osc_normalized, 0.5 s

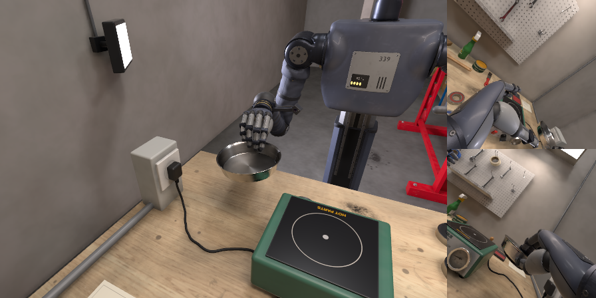R 488 -214 158, 77 19 -62, 60 15 79, 0, tips 16 42 124, 20 58 125, 4 53 125, -12 56 121, -27 61 109. L 474 140 285, 29 -95 -8, -96 -29 1, 96, tips 15 12 123, 21 -106 124, 4 -106 125, -13 -107 122, -28 -104 102. Camera 1013 -28 475, -75 -42 -50, -47 88 -3

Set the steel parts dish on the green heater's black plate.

[0.233, 0.654, 0.123, 0.000, -0.002, 0.078, 1.00, 0.000, 0.000, 0.000, 0.000, 0.000, 0.000, 0.000, 0.000, 0.000, 0.000, 0.000, 0.000, 0.000, 0.000, 0.000, 0.000, 0.000, 0.000, 0.000, 0.000, 0.000, -1.00, 0.000, 0.000, 0.000, 0.000, 0.000, 0.000, 0.000, 0.000, 0.000, 0.000, 0.000, 0.000, 0.000, 0.000, 0.000]
